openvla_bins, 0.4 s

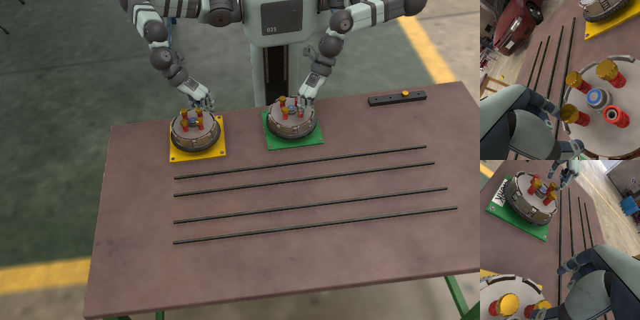R -120 -169 1302, 9 62 78, 91 28 -32, 35, tips 12 6 105, 12 72 106, 5 36 62, -9 34 55. L 214 -176 1318, 10 62 78, 65 -63 42, 19, tips 12 -17 105, 11 -62 105, 5 -36 62, -8 -34 55. Base. Camera 1052, -9 -62 -78

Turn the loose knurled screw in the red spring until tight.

127 127 128 128 128 128 112 128 128 128 128 128 128 128 128 128 128 128 128 110 143 117 128 128 128 59 128 128 128 128 128 128 128 128 128 128 128 128 128 128 128
